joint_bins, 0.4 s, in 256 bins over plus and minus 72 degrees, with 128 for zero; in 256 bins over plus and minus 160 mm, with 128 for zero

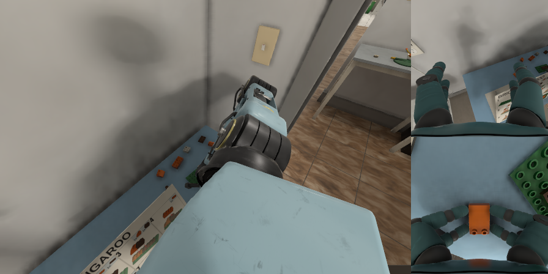R joints 22 81 -92 127 26 -49 139, 172 -303 -2, 0 0 -100, 40 -92 0, 29, tips 19 -23 108, 19 22 108, -19 25 110, -19 -25 110. L joints 12 37 25 141 -104 97 -93, 423 237 437, 63 -52 -58, -63 -78 1, 112, tips 19 66 131, 19 -66 131, -19 -66 131, -19 66 131. Torso joints 757. Base. Head -67 50. Camera 82 -71 713, 25 -59 -76, -92 -39 0

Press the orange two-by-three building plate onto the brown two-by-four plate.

128 130 129 130 129 127 128 82 128 128 128 128 128 128 128 127 127 128 129 127 128 128 128 128 128 128 128 255 128 128 128 128 128 128 128 128 128 128 128 128 128 128 128 128 128 128
